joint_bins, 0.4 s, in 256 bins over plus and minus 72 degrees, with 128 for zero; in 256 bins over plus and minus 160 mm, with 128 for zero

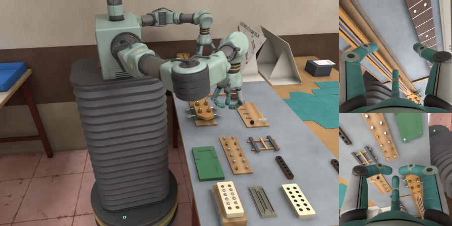R joints 110 73 -104 122 -119 112 71, 379 -373 190, 0 -1 -100, -50 87 -1, 16, tips 0 -17 133, 14 8 133, -14 8 133. L joints 81 49 -79 88 -134 113 -7, 544 324 114, 1 0 -100, 99 -14 1, 87, tips 0 52 147, 44 -26 146, -44 -25 146. Torso joints 371. Base. Camera -21 -1134 709, 19 82 -55, 97 -24 -2

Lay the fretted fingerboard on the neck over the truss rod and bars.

128 128 128 129 128 128 128 29 128 128 128 128 128 128 128 128 128 123 104 128 88 128 115 120 155 128 128 128 128 128 128 128 128 128 128 128 128 128
